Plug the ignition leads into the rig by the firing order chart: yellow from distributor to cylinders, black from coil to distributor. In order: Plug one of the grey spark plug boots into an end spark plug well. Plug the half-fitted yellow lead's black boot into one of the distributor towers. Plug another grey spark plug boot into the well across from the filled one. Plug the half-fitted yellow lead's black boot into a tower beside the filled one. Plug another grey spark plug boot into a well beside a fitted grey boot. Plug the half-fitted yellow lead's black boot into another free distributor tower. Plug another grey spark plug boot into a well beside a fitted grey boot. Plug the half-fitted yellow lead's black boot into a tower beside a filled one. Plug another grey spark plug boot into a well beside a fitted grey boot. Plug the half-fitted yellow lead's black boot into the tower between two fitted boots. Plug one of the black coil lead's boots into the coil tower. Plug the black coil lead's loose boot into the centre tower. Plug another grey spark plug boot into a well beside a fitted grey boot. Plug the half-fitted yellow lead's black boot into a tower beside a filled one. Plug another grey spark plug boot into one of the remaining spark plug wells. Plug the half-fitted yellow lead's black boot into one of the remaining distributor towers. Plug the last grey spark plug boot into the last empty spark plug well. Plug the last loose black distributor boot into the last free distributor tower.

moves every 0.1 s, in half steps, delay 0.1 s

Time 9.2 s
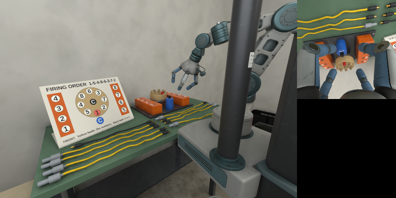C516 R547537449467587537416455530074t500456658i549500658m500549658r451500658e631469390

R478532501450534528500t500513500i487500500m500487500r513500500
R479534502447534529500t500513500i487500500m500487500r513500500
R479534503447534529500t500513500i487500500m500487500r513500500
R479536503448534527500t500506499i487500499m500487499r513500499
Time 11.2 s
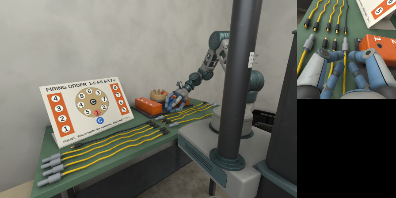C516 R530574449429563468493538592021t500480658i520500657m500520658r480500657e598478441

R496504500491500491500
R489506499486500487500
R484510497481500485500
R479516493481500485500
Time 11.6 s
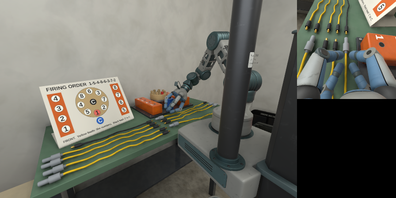C516 R528575449433565464496546589025t500478658i522500658m500522658r478500658e596479442

R474524486487500490500
R473528483494500495500
R477526483t500502500i499500500m500498500r501500500
R485518489t500506500i495500500m500494500r505500500
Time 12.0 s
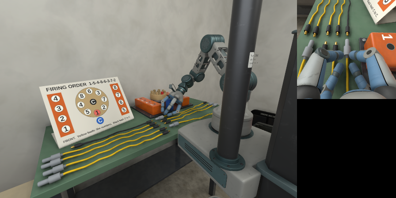C516 R523580446438566458499553585025t500478658i522500658m500522658r478500658e589481447

hold
R498502499t500506500i495500500m500494500r505500500
Rt500506500i495500500m500494500r505500500
Rt500506500i495500500m500494500r505500500
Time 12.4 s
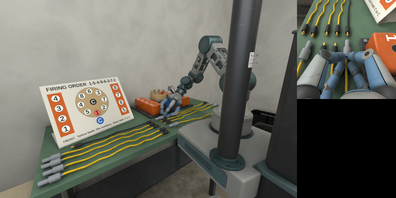C516 R522582445438566458499553585013t500484658i517500658m500517658r482500658e587482448

Rt500506500i495500500m500493500r506500500
Rt500506500i495500500m500497499r507500499
Rt500506499i494500499r508500498
Rt500507499i494500500r507500498
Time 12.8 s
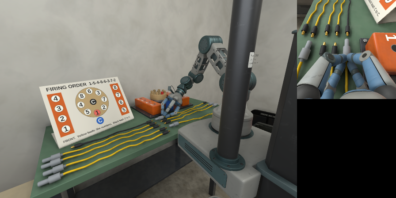C516 R522582445438566458499553585006t500491659i513500658m500516660r484500660e587482448

R500502500t500507499i493500499r505500498
R500504500i492500499r504500498
R500504500i490500498m500497498
R500506500t500505497i489500497
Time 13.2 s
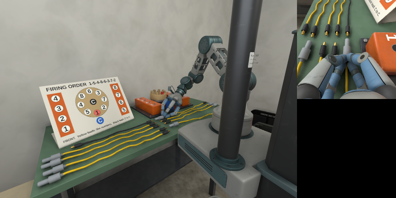C516 R522582445438566458499553585005t500492660i512500660m500516659r484500660e587483448

Rt500512494i486500492m500487494r514500494
R499506502t500512494
R499508502
hold
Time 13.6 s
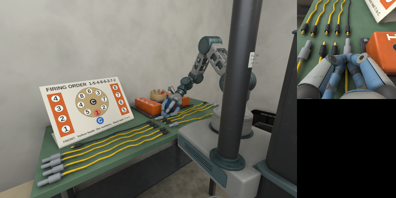C516 R522583445437565458499553585003t500492660i511500660m500515659r486500659e587483449

hold
hold
hold
R503492499505502498500
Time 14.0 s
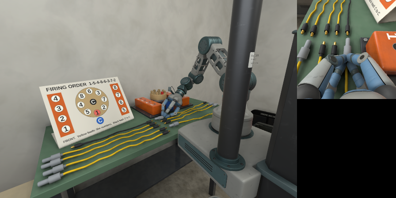C516 R522583445437565458499553585003t500493660i512500660m500514659r486500659e587483449

R507470499515504496500
R513438500527506495500i485500493m500488494r513500494
R519412502538508493500t500512494i484500492m500487493r514500493
R523404506549508489500t500513493i483500491m500485492r515500492
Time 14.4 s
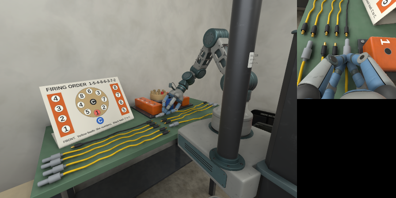C516 R524575446438572470503541591002t500493660i511500660m500515659r486500659e590475439

R524406511557510486500i482500490m500484492r516500492
R523412522561510482500t500514492i480500489m500483491r517500491
R523418532563510478500t500515491i479500488m500482490r518500490e577492379
R521424545561508473500t500516491i478500487m500481489r520500489
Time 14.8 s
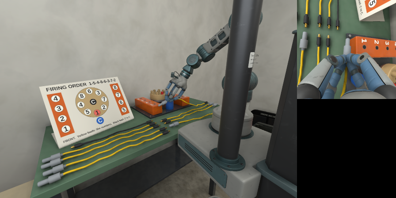C516 R529556450446584507512500599001t500494660i511500660m500514659r487500659e603463405

R522428557558506469500i477500487m500480489
R522438572556502464500t500517490i476500486m500479488r522500488
R524448586552496458500t500518490i475500485m500478487r523500487
R526458598548488454500t500517490i476500486m500480488r521500488
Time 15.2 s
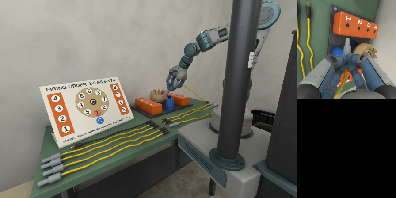C516 R535542464466583543509457590001t500494660i511500660m500513659r487500659e614465397

R523472608542482451500t500514492i480500488m500483490r518500490
R522484616534472450500i481500489m500484491r517500491
R521496617528464449500t500511494i485500492m500489494r512500494
R518504618523458451500t500510495i486500493m500490495r511500495
